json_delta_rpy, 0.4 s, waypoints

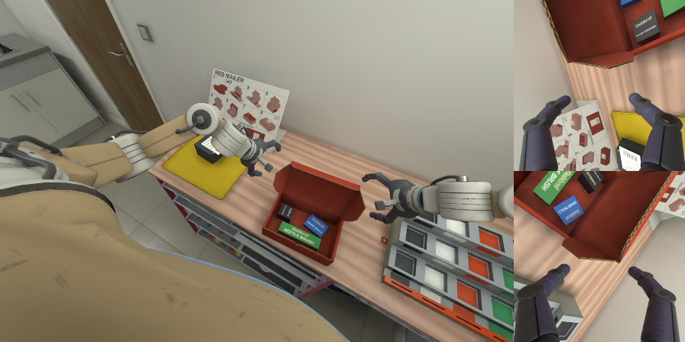R 498 -102 1107, 37 38 -85, 63 57 53, 90, tips 0 -53 146, 0 53 147. L 471 225 1100, 56 -19 -81, -77 23 -59, 90, tips 0 54 146, 0 -53 147. Base. Head 31 53. Camera 80 39 1616, 52 31 -80, 51 -86 0

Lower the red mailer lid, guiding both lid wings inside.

{"right": {"position": {"x": 12.0, "y": 17.4, "z": -2.2}, "rotation": {"roll": -5.9, "pitch": -2.6, "yaw": 6.6}, "thumb": {"thumb_x": 0.0, "thumb_y": -0.2, "thumb_z": 0.0}, "index": {"index_x": 0.0, "index_y": -0.1, "index_z": -0.1}}, "left": {"position": {"x": 18.4, "y": -36.0, "z": 1.5}, "rotation": {"roll": 7.1, "pitch": 1.8, "yaw": -16.1}, "grip": 0.72, "index": {"index_x": 0.0, "index_y": -0.2, "index_z": -0.2}}, "base": {"forward": 0.1, "left": 0.5, "turn_left": 0.1}, "head": {"pan": -0.8, "tilt": 0.3}}
